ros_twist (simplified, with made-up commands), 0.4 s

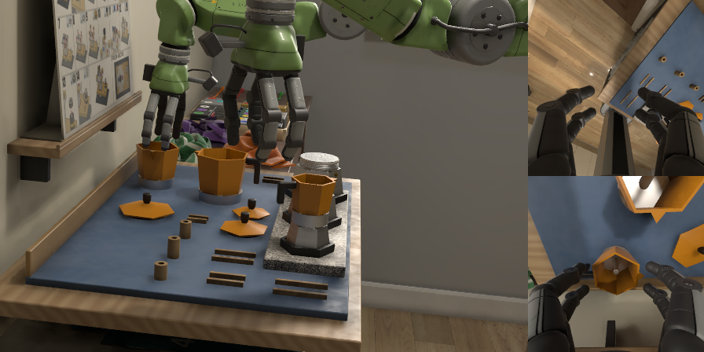R 685 -179 943, 10 0 -99, 0 100 0, 84, tips 19 -50 147, 18 50 147, -18 50 147, -18 -50 147. L 438 401 1085, 0 0 -100, 57 -82 0, 61, tips 18 38 146, 18 -38 147, -18 -38 147, -18 38 147. Base. Camera 343 1446 1329, 8 -96 -26, -99 -10 8

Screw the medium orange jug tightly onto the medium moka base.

right_twist: {linear: {x: 0.011, y: -0.002, z: -0.025}, angular: {x: 0.00, y: 0.00, z: 0.00}}
right_gripper: {position: 0.085}
right_thumb: {thumb_x: 0.000, thumb_y: 0.000, thumb_z: 0.000}
right_index: {index_x: 0.000, index_y: 0.000, index_z: 0.000}
right_middle: {middle_x: 0.000, middle_y: 0.000, middle_z: 0.000}
right_ring: {ring_x: 0.000, ring_y: 0.000, ring_z: 0.000}
left_twist: {linear: {x: 0.000, y: 0.000, z: 0.000}, angular: {x: 0.00, y: 0.00, z: 0.00}}
left_gripper: {position: 0.060}
left_thumb: {thumb_x: 0.000, thumb_y: 0.000, thumb_z: 0.000}
left_index: {index_x: 0.000, index_y: 0.000, index_z: 0.000}
left_middle: {middle_x: 0.000, middle_y: 0.000, middle_z: 0.000}
left_ring: {ring_x: 0.000, ring_y: 0.000, ring_z: 0.000}
cmd_vel: {linear: {x: 0.000, y: 0.000}, angular: {z: 0.000}}
